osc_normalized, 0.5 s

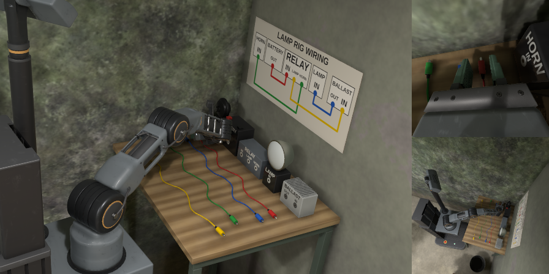R 646 372 29, 12 85 -51, 99 -14 0, 36. Base. Camera -417 -1026 951, 55 69 -47, 81 -57 10

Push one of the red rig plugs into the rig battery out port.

[0.001, 0.002, -0.018, 0.000, 0.000, 0.000, 1.00, 0.000, 0.000, 0.000]
